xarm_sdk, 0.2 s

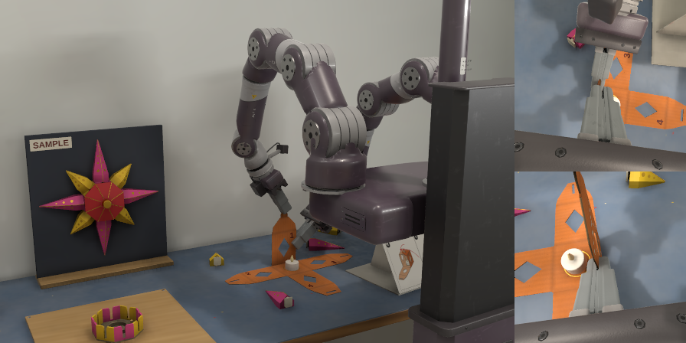R 450 21 54, 1 77 -64, 100 0 1, 1. L 451 59 161, -1 -53 -85, -100 0 1, 1. Base. Camera -966 950 655, 85 -48 -23, -50 -87 0
right.set_servo_cartesian([450.4, 21.1, 54.5, 178.7, -50.2, 90.9])
right.set_gripper_position(7)
left.set_servo_cartesian([451.4, 58.6, 161.2, 179.6, -32.1, -90.1])
left.set_gripper_position(5)
base.move(0.0, 0.0, 0.0)

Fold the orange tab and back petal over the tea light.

right.set_servo_cartesian([450.0, 21.4, 52.8, 178.6, -50.1, 91.0])
right.set_gripper_position(33)
left.set_servo_cartesian([451.6, 58.6, 161.4, 179.6, -32.2, -90.0])
left.set_gripper_position(0)
base.move(-0.2, 0.0, 0.0)
